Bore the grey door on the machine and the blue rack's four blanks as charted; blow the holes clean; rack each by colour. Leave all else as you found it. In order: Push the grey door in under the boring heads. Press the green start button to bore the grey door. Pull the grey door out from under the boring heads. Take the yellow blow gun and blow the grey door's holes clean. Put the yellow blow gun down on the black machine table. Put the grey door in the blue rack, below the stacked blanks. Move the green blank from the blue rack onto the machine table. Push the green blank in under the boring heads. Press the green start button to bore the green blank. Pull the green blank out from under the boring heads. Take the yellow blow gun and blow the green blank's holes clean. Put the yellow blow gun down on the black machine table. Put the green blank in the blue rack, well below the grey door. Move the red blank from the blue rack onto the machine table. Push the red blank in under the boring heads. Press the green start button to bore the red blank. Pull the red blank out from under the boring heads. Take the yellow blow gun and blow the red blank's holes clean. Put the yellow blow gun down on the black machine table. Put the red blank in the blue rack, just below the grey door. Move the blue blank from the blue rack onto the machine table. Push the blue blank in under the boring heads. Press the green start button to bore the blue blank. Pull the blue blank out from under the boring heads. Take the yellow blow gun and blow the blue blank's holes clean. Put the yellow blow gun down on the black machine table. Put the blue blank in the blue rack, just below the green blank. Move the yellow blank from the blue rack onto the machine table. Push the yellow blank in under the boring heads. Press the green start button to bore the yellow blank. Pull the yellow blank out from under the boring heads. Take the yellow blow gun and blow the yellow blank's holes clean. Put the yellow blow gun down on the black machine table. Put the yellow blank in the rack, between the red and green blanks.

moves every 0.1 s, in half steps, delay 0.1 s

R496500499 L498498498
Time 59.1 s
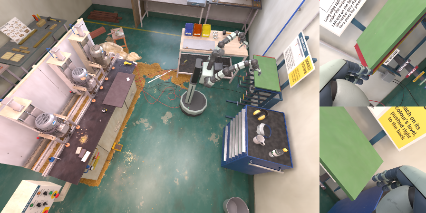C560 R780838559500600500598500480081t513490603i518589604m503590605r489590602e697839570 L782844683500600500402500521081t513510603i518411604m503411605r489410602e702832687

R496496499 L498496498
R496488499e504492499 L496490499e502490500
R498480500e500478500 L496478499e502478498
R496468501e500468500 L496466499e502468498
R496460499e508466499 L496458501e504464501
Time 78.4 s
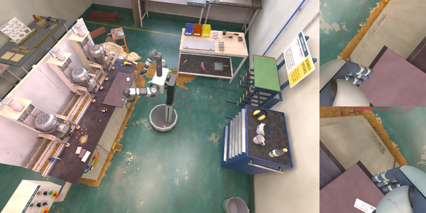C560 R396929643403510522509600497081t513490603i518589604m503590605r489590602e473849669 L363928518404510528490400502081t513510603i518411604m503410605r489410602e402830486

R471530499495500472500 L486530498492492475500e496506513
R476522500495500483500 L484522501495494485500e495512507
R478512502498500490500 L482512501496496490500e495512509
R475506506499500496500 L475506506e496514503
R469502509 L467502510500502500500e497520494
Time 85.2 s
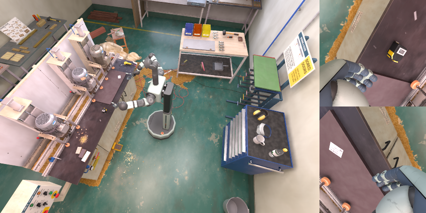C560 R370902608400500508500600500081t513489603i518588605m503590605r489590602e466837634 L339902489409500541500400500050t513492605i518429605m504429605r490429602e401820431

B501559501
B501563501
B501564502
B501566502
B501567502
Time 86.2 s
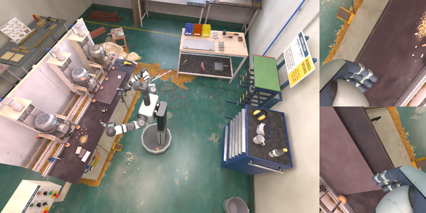C560 R348901538400500507500600500081t513489603i518588605m503590605r489590602e443837566 L319902419408500540500400500050t513492605i518429605m504429605r490429602e382820363

B502569502
B501568502
B501567501
B501565501
B501563502
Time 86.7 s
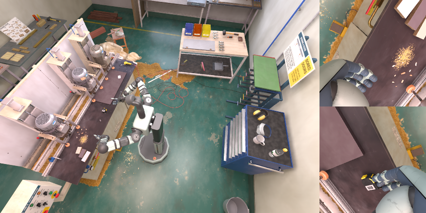C560 R337902504400500506500600500081t513489603i518588605m503590605r489590602e432837529 L309902384408500539500400500050t513492605i518429605m504429605r490429602e372820325

B501562502
B501560502
B501557502
B501553502
B501550501
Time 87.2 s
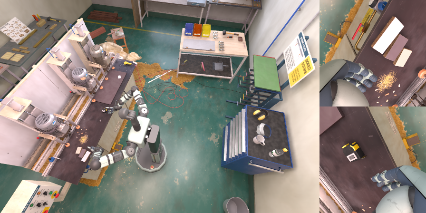C560 R327901467400500505500600500081t513489603i518588605m503590605r489590602e422837497 L299902348408500538500400500050t513492605i518429605m504429605r490429602e363820293

B501547501
B501542501
B501538501
B501534500
B501529500
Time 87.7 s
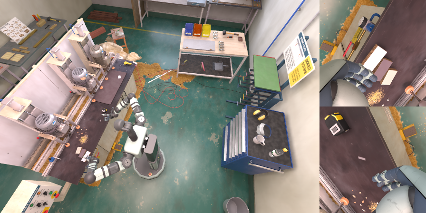C560 R321901443400500505500600500081t513489603i518588605m503590605r489590602e414837473 L294901323408500538500400500050t513492605i518429605m504429605r490429602e357820269

B501525501
B501520501
B500515500
B499510500
B499505501
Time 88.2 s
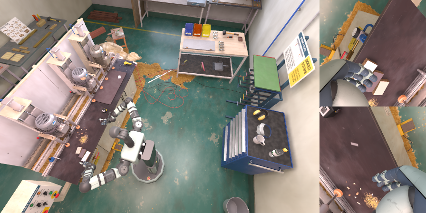C560 R316901430400500505500600500081t513489603i518588605m503590605r489590602e411837461 L289902310407500538500400500050t513492605i518429605m504429605r490429602e353820256

hold
hold
hold
hold
hold
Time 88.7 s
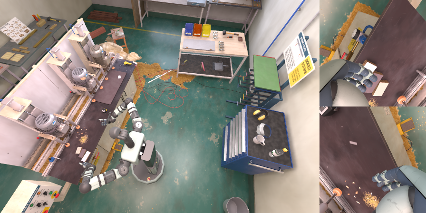C560 R316902429400500505500600500081t513489603i518588605m503590605r489590602e410837459 L289902309407500538500400500050t513492605i518429605m504429605r490429602e353820255

hold
hold
hold
L496498487500498500500t500499500i500502500m500502500r500502500
L488498468500496502500t500495500i500505500m500505500r500505500
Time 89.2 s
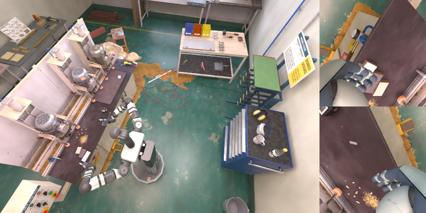C560 R316901429400500505500600500081t513489603i518588605m503590605r489590602e411837459 L289902309407500538500400500050t513492605i518429605m504429605r490429602e353820255

L476496443500492502500i500505500m500505500r500505500
L466496421500486502500t500495500i500505500m500505500r500505500
L460494407501484504500t500496500i500505500m500505500r500505500
L457496402501484504500t500496500i500505500m500505500r500505500
L455494402501484504500t500496500i500505500m500505500r500505500
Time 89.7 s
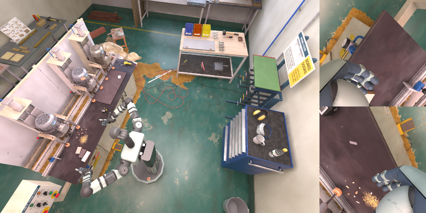C560 R316901429400500505500600500081t513489603i518588605m503590605r489590602e411837459 L281901292404498529502400500038t513487605i518436605m504436605r490435602e358822247

L454494400501484504500t500496500i500505500m500505500r500505500
L454494398501484504500t500496500i500505500m500505500r500505500
L456494400501484504500t500495500i500505500m500505500r500505500
L456494400501484504500t500495500i500505500m500505500r500505500
L455494404501484504500t500495500i500505500m500505500r500505500
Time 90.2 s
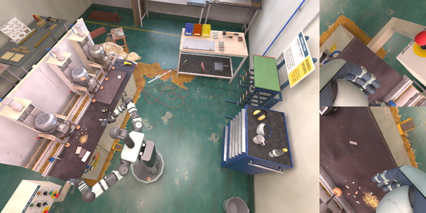C560 R316901429400500505500600500081t513489603i518588605m503590605r489590602e411837459 L268900265401495514505400500025t513481605i517444605m504443605r490443602e362826239

L458494410501484504500t500495500i500505500m500505500r500505500e487518506
L463494417501486504500t500495500i500505500m500506500r500505500
L473494438500490502500t500495500i500505500m500506500r500505500
L483496462500492502500t499495500i500506500m500506500r500505500
L495496483t499495500i500506500m500506500r500505500
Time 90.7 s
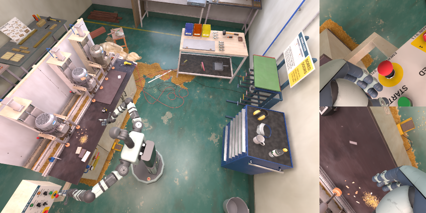C560 R316901429400500505500600500081t513489603i518588605m503590605r489590602e410837459 L256899241400492502508400500009t513473605i517451606m504452606r490451602e360831239

L501496496t500494500i500506500r500505500
Lt500494500r500504500
Lt500494499
Lt501488496i499507498m500504498
Lt501488495
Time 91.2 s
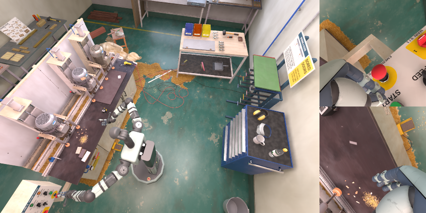C560 R316901429400500505500600500081t513489603i518588605m503590605r489590602e411837459 L255898238400491500509400500000t512467605i518458605m504458606r490457602e360832239

L503498504t501494498i500503499m500502499
Lt501497499i500503499
L503498504
Li500503499
hold
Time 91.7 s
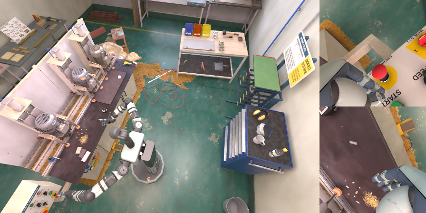C560 R316901429400500505500600500081t513489603i518588605m503590605r489590602e411837459 L255898239400491500509400500000t512465604i518458606m504459605r490458602e360832239

hold
L494496503
L485494505
L471494509
L459494511
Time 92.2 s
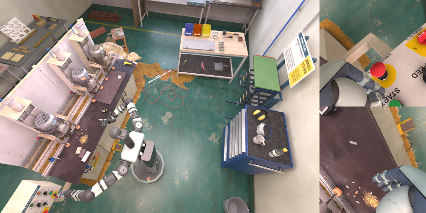C560 R316901429400500505500600500081t513489603i518588605m503590605r489590602e411837459 L252898239400491500509400500000t512465604i518458606m504459605r490458602e358833241

L452494514498500500500
L450492515
L452494514
L456496514
L468494512
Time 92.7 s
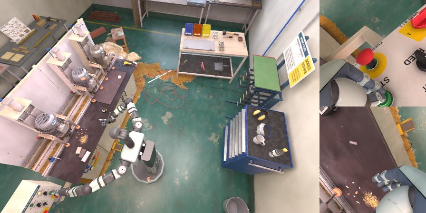C560 R316901429400500505500600500081t513489603i518588605m503590605r489590602e410837459 L239898243400492500508400501000t512466604i518458606m504462603r490458602e350839251

L468490512t501489496i499506498m500500501
L468490512t504473486i498516492m500504498
Lt507461474i497524486m501509496
Lt508461472i497525485m501509495
Lt508463473i497523486
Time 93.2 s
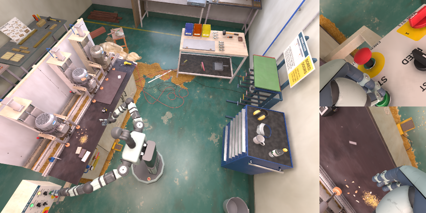C560 R317901429400500504499600500081t513489603i518588605m503590605r489590602e410837459 L239897242400492500508400501000t511462603i518461604m503462602r490458602e348843254

Lt508464474i497520487m501508496
L476498512t505477487i499507496m500497502r499490502
L488498510t501513504i501479505m498472507r498470504
L507498505t501542502i503455502m499456505r499459501
L530500499t501549501i501457501m500450503r501468499
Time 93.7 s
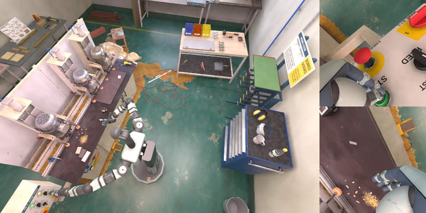C560 R316901429400500505500600500081t513489603i518588605m503590605r489590602e410837459 L239897242400491500509400500000t511464604i518455606m503456603r488439606e348842253

R502500500 L550500494500502500500t501538497i499467496m500455499
R512498498502496498500 L567498487498506498500i498483496m501483497r501490497e535464457
R523498494507488493500 L576498491491516493500m500497499
R531502491510482486500 L573504502484526489500
R536510486513474482500 L563510514477536484500m500502501
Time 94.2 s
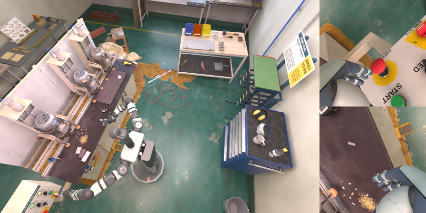C560 R318902428400504499504600503081t513489603i518588605m503590605r489590602e412837460 L253898242401495509505400505081t513510603i518411604m503409605r489410603e357832243

R538516485516470477500 L557516523472544480500
R540516485518466473500 L557518525472550478500
R542514483518466473500 L559516524472550476500
R544512482518466475500 L561514524470550477500
R544512482518466475500 L559514524470550479500
